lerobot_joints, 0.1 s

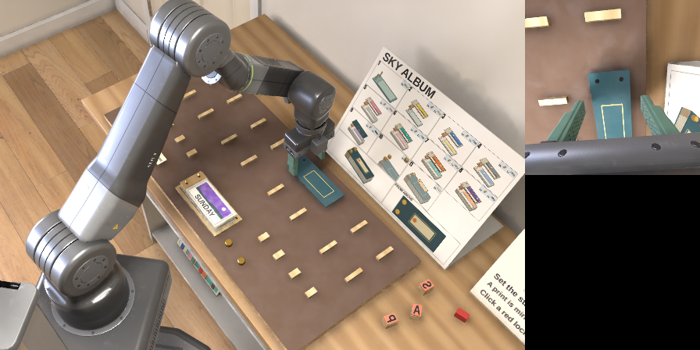R joints 36 53 76 0 51 99, 480 -384 61, 0 0 -100, 71 -70 0, 72. Torso joints 473. Base. Camera -429 -420 1208, 59 9 -80, 15 -99 0
{"j1.pos": 35.9, "j2.pos": 53.2, "j3.pos": 75.6, "j4.pos": 0.1, "j5.pos": 51.0, "j6.pos": 98.8, "grip.pos": 66, "t1.pos": 472.8, "forward.pos": 0.0, "left.pos": 0.0, "turn_left.pos": 0.0}

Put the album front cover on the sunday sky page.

{"j1.pos": 35.9, "j2.pos": 53.5, "j3.pos": 75.9, "j4.pos": 0.1, "j5.pos": 50.5, "j6.pos": 98.9, "grip.pos": 66, "t1.pos": 472.8, "forward.pos": 0.1, "left.pos": 0.0, "turn_left.pos": 0.0}
